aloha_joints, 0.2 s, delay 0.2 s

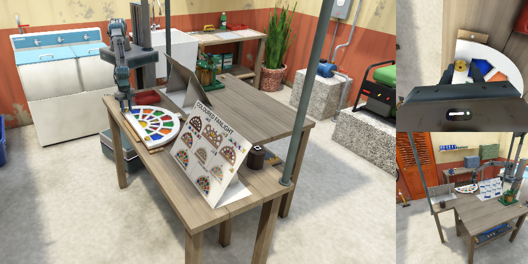R joints -55 76 5 45 -6 59 151, 439 587 54, 0 0 -100, -100 4 0, 40. Torso joints 618. Base. Camera 1295 1934 870, -63 -57 -53, -68 73 3
[-0.966, 1.326, 0.084, 0.782, -0.098, 1.034, 2.643, 0.36, 0.618, 0.000, 0.000, 0.000]

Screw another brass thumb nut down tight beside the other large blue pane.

[-0.883, 1.333, 0.299, 0.794, -0.342, 1.045, 1.752, 0.36, 0.617, 0.000, 0.000, 0.000]
